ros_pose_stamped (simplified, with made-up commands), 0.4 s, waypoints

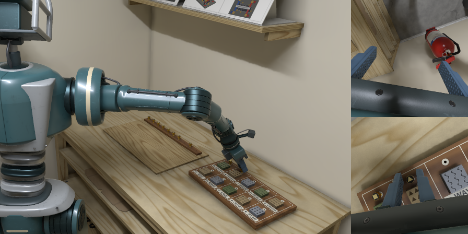R 192 -765 931, 13 -48 -87, -97 -26 0, 24. L 316 156 1373, 0 0 -100, 0 100 0, 110. Base. Camera -1032 -379 1688, 91 -8 -41, -7 -100 5
right_pose: {position: {x: 0.1924, y: -0.7649, z: 0.9311}, orientation: {x: 0.766, y: -0.589, z: 0.204, w: 0.157}}
right_gripper: {position: 0.0243}
left_pose: {position: {x: 0.3165, y: 0.1561, z: 1.3727}, orientation: {x: 0.000, y: -1.000, z: 0.001, w: 0.000}}
left_gripper: {position: 0.1100}
base: {forward: 0.0000, left: 0.0000, turn_left: 0.000}

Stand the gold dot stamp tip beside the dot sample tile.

right_pose: {position: {x: 0.2137, y: -0.7462, z: 0.9611}, orientation: {x: 0.768, y: -0.586, z: 0.205, w: 0.158}}
left_pose: {position: {x: 0.3166, y: 0.1562, z: 1.3725}, orientation: {x: 0.000, y: -1.000, z: 0.001, w: 0.000}}
base: {forward: 0.0000, left: 0.0001, turn_left: 0.000}
